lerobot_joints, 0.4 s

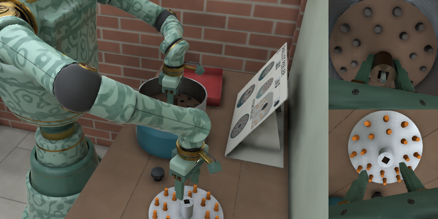R joints 95 33 -122 78 -103 68 -133, 534 -239 99, 0 0 -100, -37 -93 0, 62. L joints 63 25 -75 106 102 -121 117, 410 78 143, 0 0 -100, 1 -100 0, 38. Torso joints 342. Base. Camera 640 -906 803, -21 80 -56, 96 26 2
{"right_j1.pos": 94.8, "right_j2.pos": 32.7, "right_j3.pos": -121.7, "right_j4.pos": 78.0, "right_j5.pos": -102.7, "right_j6.pos": 67.8, "right_j7.pos": -132.9, "right_grip.pos": 57, "left_j1.pos": 63.0, "left_j2.pos": 25.3, "left_j3.pos": -74.5, "left_j4.pos": 106.4, "left_j5.pos": 102.4, "left_j6.pos": -120.9, "left_j7.pos": 116.8, "left_grip.pos": 34, "t1.pos": 341.6, "forward.pos": 0.0, "left.pos": 0.0, "turn_left.pos": 0.0}

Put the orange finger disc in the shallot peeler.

{"right_j1.pos": 94.7, "right_j2.pos": 32.5, "right_j3.pos": -121.4, "right_j4.pos": 76.1, "right_j5.pos": -102.3, "right_j6.pos": 68.2, "right_j7.pos": -132.4, "right_grip.pos": 57, "left_j1.pos": 63.0, "left_j2.pos": 25.2, "left_j3.pos": -74.5, "left_j4.pos": 106.3, "left_j5.pos": 102.3, "left_j6.pos": -120.8, "left_j7.pos": 116.8, "left_grip.pos": 18, "t1.pos": 341.5, "forward.pos": 0.1, "left.pos": 0.0, "turn_left.pos": 0.0}
